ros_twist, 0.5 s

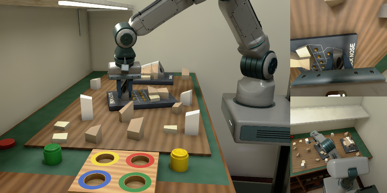R 569 187 52, 8 -24 -97, 95 30 0, 26. Base. Camera 372 1103 334, 13 -95 -30, -99 -13 0

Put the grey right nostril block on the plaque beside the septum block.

twist: {linear: {x: 0.000, y: 0.000, z: -0.003}, angular: {x: 0.00, y: 0.00, z: 0.02}}
gripper: {position: 0.041}
cmd_vel: {linear: {x: 0.000, y: 0.000}, angular: {z: 0.000}}
